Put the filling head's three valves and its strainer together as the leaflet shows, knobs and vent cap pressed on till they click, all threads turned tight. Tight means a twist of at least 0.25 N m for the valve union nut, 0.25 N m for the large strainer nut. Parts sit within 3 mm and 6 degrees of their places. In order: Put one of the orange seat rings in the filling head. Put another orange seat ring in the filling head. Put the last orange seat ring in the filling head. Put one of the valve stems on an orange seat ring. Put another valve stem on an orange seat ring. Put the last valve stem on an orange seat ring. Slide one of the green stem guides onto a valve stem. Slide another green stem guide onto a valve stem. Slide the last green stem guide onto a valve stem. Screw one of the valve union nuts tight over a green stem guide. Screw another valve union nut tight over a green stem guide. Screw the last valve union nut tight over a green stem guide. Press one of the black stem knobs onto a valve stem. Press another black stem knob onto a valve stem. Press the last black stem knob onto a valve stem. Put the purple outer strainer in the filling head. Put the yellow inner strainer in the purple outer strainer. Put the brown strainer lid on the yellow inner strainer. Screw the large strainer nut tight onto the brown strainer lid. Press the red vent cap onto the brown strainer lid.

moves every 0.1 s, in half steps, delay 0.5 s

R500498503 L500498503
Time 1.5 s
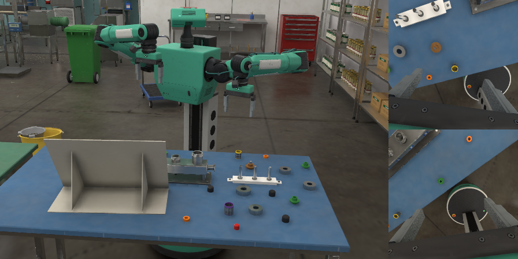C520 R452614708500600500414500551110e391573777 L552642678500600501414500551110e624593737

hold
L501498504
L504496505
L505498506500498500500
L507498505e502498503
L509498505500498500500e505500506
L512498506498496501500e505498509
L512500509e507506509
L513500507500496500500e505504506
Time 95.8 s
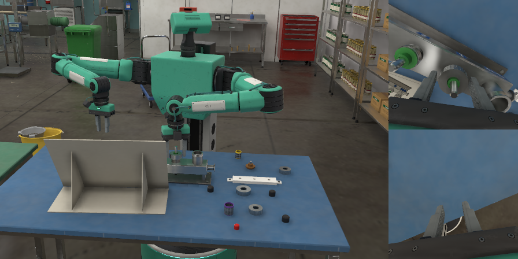C520 R398671698500600500407500536033e336607766 L485677642500600500594500534059e577611637

L500496500500382500500
L501498502500380500500
L502500503500378500500e497498500
L503500500498380501500
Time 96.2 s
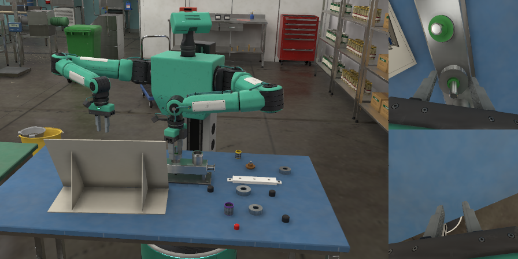C520 R398671698500600500407500536033e336607766 L485677642500600500534500594059e578610637

L501498502498380501500
L501498502501380502500e500498500
L501498502501380502500
L501498502500380500500
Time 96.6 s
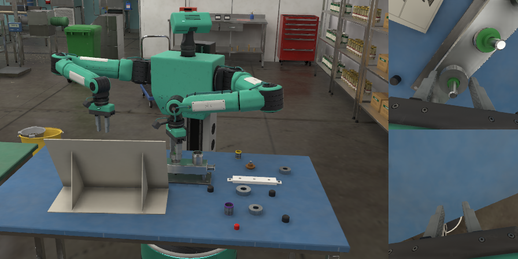C520 R398671698500600500407500536033e336607766 L485677642500600500450500587059e577610637

L501498502500388500500e497494500
L501498502498406501500
L501498502498442501500
hold
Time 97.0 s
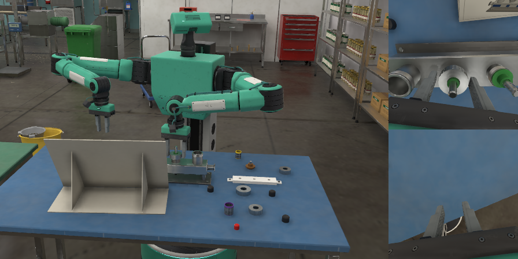C520 R398671698500600500407500536033e336607766 L485677642500600500402500517059e577609637

hold
hold
L501498502500500500475
hold
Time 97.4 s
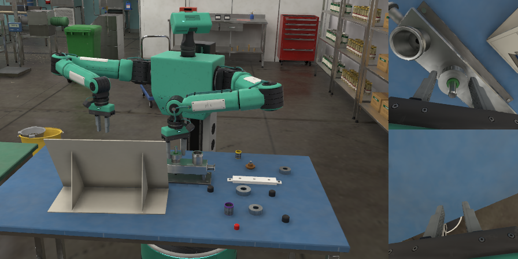C520 R398672698500600500407500536033e336607766 L485677641500600500419500442059e577608637

hold
hold
L501498502500518500500
L501498502500552500500
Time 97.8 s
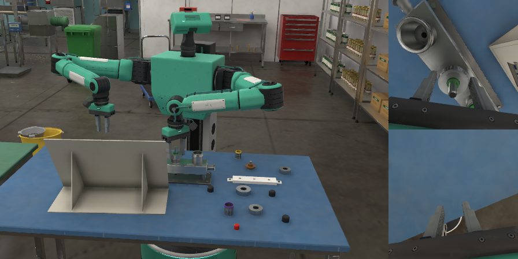C520 R398671698500600500407500536033e336607766 L485677642500600500425500434059e577608637

L501498502500584500500
L503498500500604500500e500500500
L503498500500616500500
L503498500500620500500
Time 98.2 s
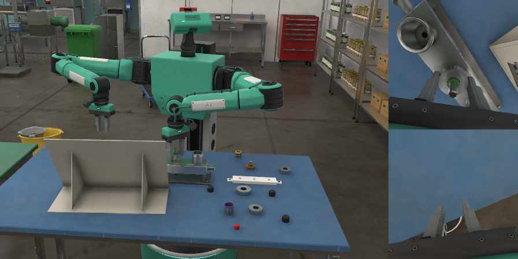C520 R399671698500600500407500536033e336607766 L485677642500600500424500435049e577608637

L501498502500620500500e494504499
L501498502499620498500
L503498500499620498500
L503498500499620498500e497500500
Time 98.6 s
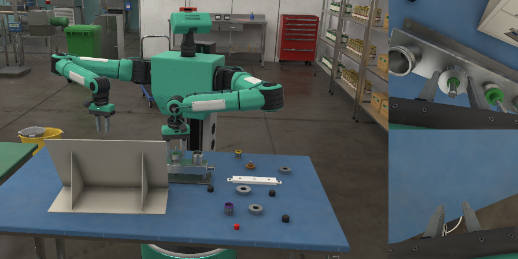C520 R398671698500600500407500536033e336607766 L485677642500600500400500493049e577609637

L504498502499622498500
L503498500499620498500
L503498500499620498500e499502498
L503498500500622500500
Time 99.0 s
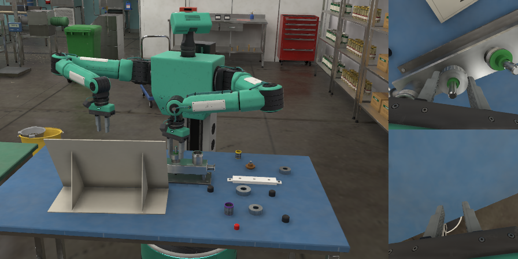C520 R399671698500600500407500536033e336607766 L485677642500600500430500572049e577610637

L503498500500620500500e497498500
L503498500499620498500
L501498502499620498500
L501498502500620500500e497500500
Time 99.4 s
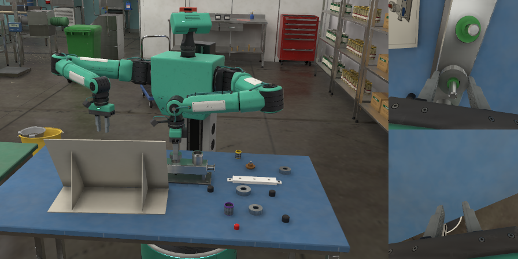C520 R398671698500600500407500536033e336607766 L485677642500600500511500599049e578611637

L501498502500620500500
L502498503500620500500
L502498503500620500500e497502500
L502498503500620500500
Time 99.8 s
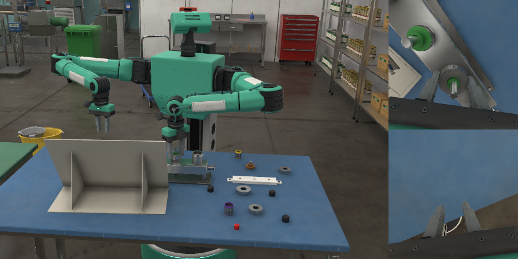C520 R398672698500600500407500536033e336607766 L485678642501600500584499555048e577610637

L502498503500616500500
L504498502500608500500e500500500
L504498502500578500500
L504498502500538500500
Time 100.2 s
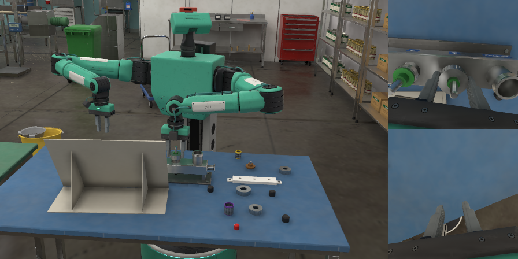C520 R398671698500600500407500536033e336607766 L485678642500600500596500471048e577611637

hold
hold
L504498502500500500511
hold
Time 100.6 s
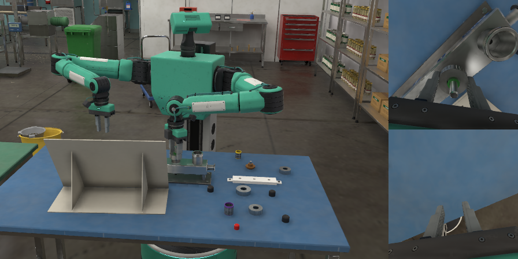C520 R398671698500600500407500536033e336607766 L485678642500600500546500411048e578611637

L503498500500498500500
hold
L501498502500494500500
L501498502500468500500
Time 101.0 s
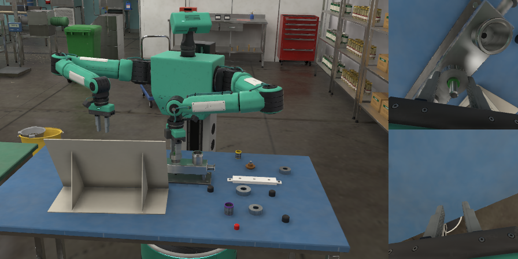C520 R398672698500600500407500536033e336607766 L485678642500600500537500407049e578611637

L501498502500436500500
L501498502500408500500
L501500502500394500500e494496499
L501500502500388500500
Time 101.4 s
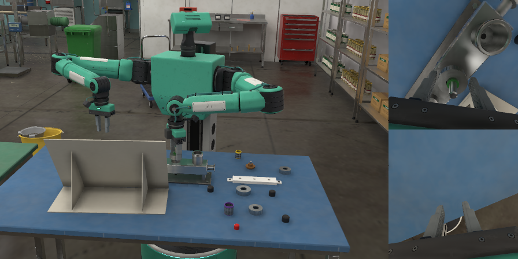C520 R399671698500600500407500536033e336607766 L485678642500600500538500408059e578611637

L501498502498384501500
L502498503498386501500e500498500
L504498502500386500500
L503498500500384500500
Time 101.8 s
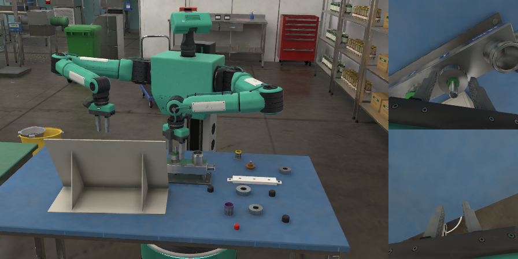C520 R399671698500600500407500536033e336607766 L485677642500600500578500438059e578612637

L501500502500384500500e494500499
L501498502500384500500
L501498502500384500500
L501498502501386502500e497496500
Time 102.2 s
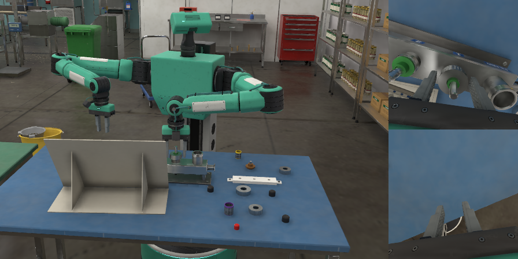C520 R399671698500600500407500536033e336607766 L485678642500600500599500516059e578611637

L501500502501386502500
L501498502500384500500
L502500503500386500500
L501498502498384501500e500496500
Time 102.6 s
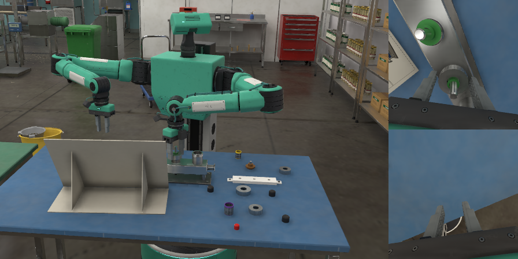C520 R398671698500600500407500536033e336607766 L485677642500600500554500584059e577611637

L503498500500386500500
L501498502500386500500
L501498502500386500500e494498499
L501498502498384501500
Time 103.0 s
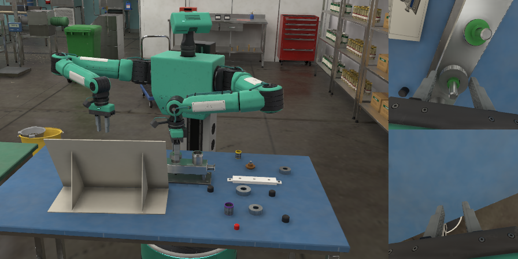C520 R398672698500600500407500536033e336607766 L485678642500600500473500596059e577610637

L501498502498384501500
L502498503501386502500e500498500
L501500502501388502500
L503498500498394501500
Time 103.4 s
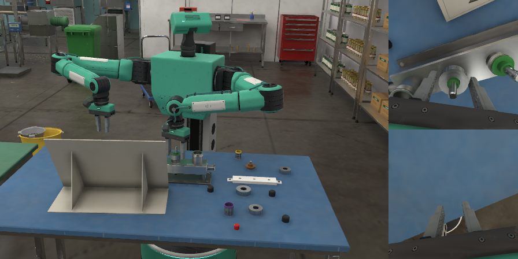C520 R398671698500600500407500536033e336607766 L485678642500600500411500545059e577610637

L501498502500410500500e497498500
L501498502500444500500
hold
hold
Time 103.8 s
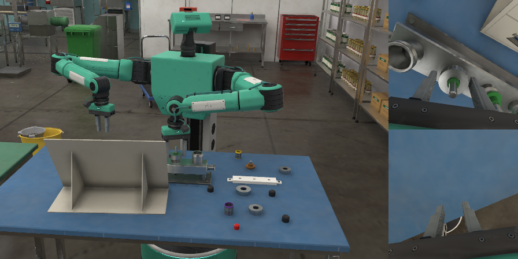C520 R398671698500600500407500536033e336607766 L485678642500600500407500463059e577609637

hold
L501498502500500500475
hold
hold
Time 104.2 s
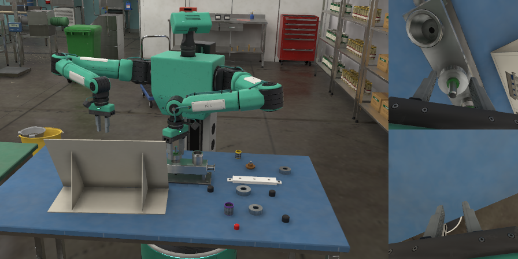C520 R398671698500600500407500536033e336607766 L485678642500600500439500421059e577609637

hold
L501498502498518501500
L501498502500548500500
L503498500500580500500
L503498500500600500500e500500500
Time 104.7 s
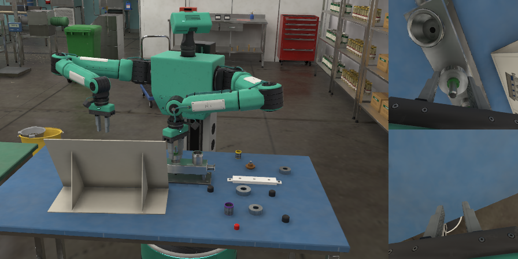C520 R399671698500600500407500536033e336607766 L485678642501600500439501421048e577609637

L503498500500610500500
L501498502500616500500
L501498502500616500500e497500500
L501498502500614500500
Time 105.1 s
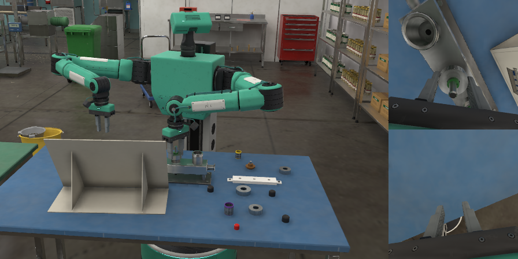C520 R398671698500600500407500536033e336607766 L485678642501600500427500431048e577609637

L503498500500616500500
L503498500500614500500e497502500
L503498500499616498500
L503498500499614498500
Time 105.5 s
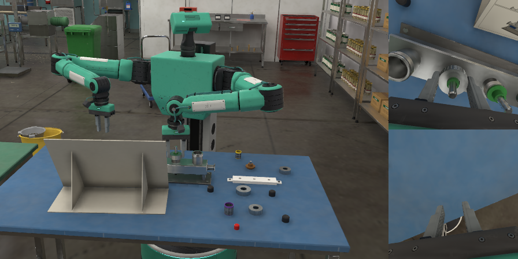C520 R398671698500600500407500536033e336607766 L485678642500600500400500502048e577610637

L503498500499614498500e499504498
L503498500499614498500
L503498500499616498500e494496499
L503498500499616498500
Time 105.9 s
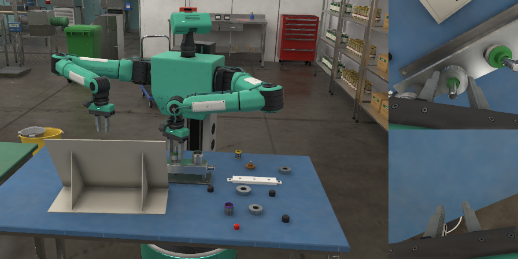C520 R398671698500600500407500536033e336607766 L485678642500600500435500576048e578610637

L503498500499616498500
L503498500500614500500e494502499
L503498500500614500500
L503498500500614500500
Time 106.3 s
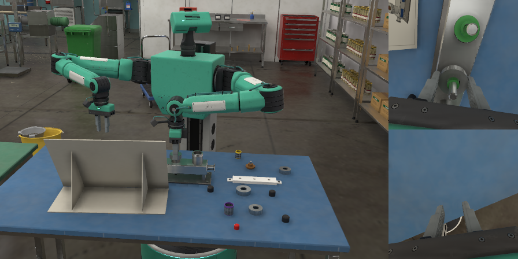C520 R398671698500600500407500536033e336606766 L485678642500600501512500599048e578611637

L503498500500614500500e497498500
L503498500500614500500
L503498500500616500500
L503498500500614500500e497500500
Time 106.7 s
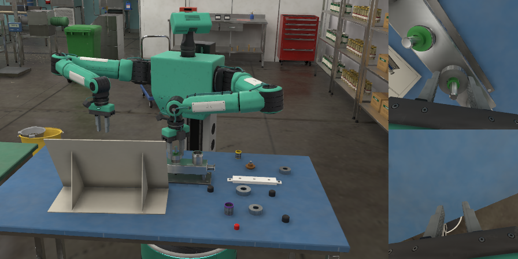C520 R398671698500600500407500536033e336607766 L485678642500600501582500557048e577611637

L503498500500608500500
L503498500500600500500
L503498500500576500500
L503498500500538500500
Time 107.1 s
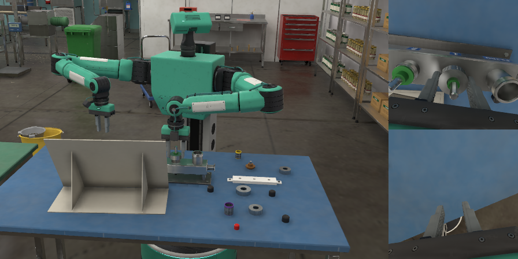C520 R398671698500600500407500536033e336607766 L485678642500600501597500477048e577611637

hold
hold
L503498500500498500511
hold
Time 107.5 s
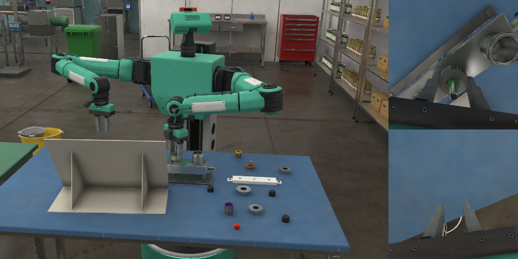C520 R398671698500600500407500536033e336607766 L485678642500600500552500415048e578612637

hold
hold
L501498502498494501500
L501498502498466501500
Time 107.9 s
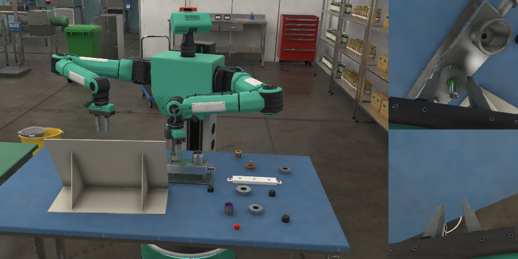C520 R398671698500600500407500536033e336607766 L485678642500600500537500407048e578612637

L501498502500434500500e494494499
L502500503500406500500
L501498502500390500500
L501498502500384500500e494500499
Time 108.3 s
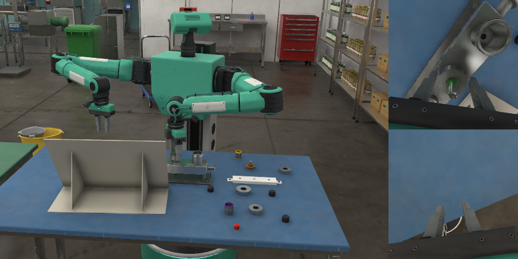C520 R399671698500600500407500536033e336607766 L485678641500600501538500407059e578612637

L501498502500382500500
L501498502498382501500
L502498503498382501500e497498500
L501498502500382500500
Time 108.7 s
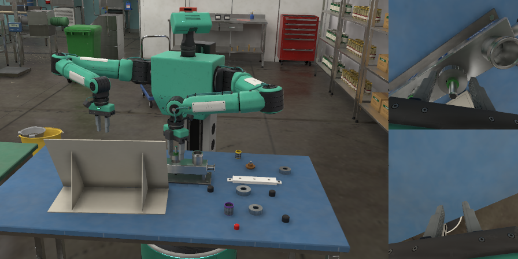C520 R398671698500600500407500536033e336607766 L485678642500600500573500432059e578611637

L501498502501382502500e497498500
L501500502501382502500
L503498500500382500500e497496500
L501500502500382500500
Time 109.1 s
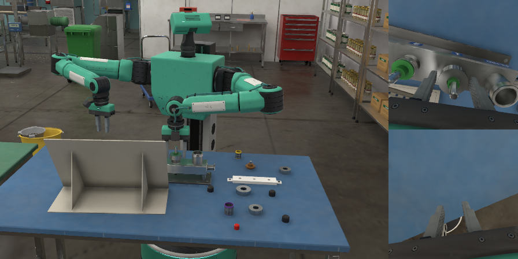C520 R398671698500600500407500536033e336607766 L485678642500600500600500510059e578611637

L501498502500382500500
L502500503500384500500e497498500
L503498500500382500500
L501498502500392500500
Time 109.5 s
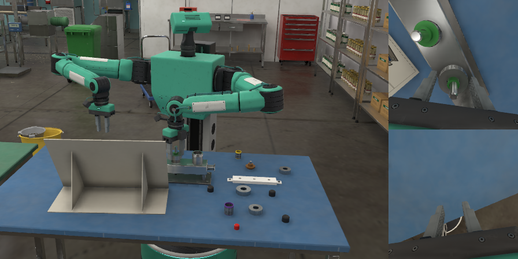C520 R398671698500600500407500536033e336607766 L485678642500600500557500582059e578611637

L501498502500406500500
L501498502498442501500e500494500
hold
hold
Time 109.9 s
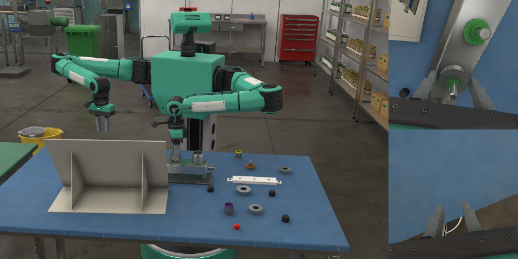C520 R398672698500600500407500536033e336607766 L485678642500600500475500597059e577610637

hold
L501500502500500500475
hold
hold
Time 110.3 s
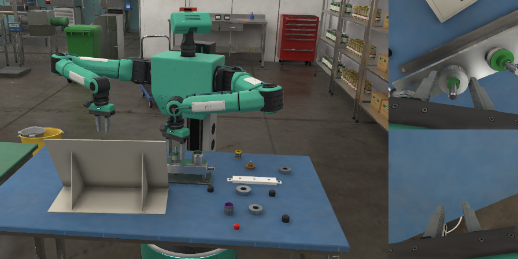C520 R398671698500600500407500536033e336607766 L485678642500600500422500562059e577610637

hold
L503498500500506500500
L503498500500532500500
L503498500500562500500
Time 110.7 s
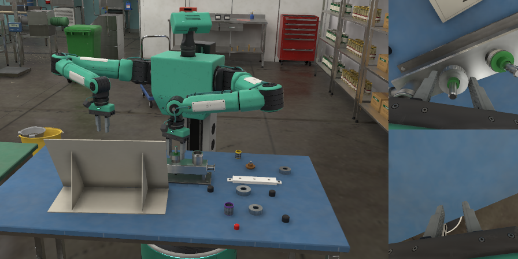C520 R398671698500600500407500536033e336607766 L485678642500600500421500561048e577609637

L503498500500586500500
L503498500500602500500e497502500
L503498500500610500500
L503498500500610500500
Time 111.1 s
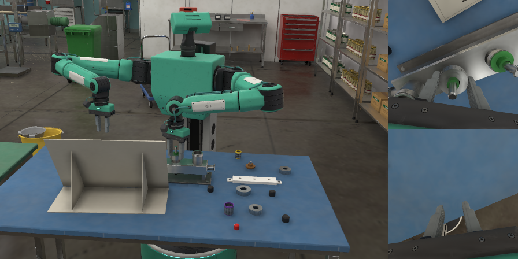C520 R398671698500600500407500536033e336607766 L485678642500600500422500562048e577610637

L503498500499608498500e494500499
L503498500499610498500
L503498500499612498500
L503498500500610500500e497500500
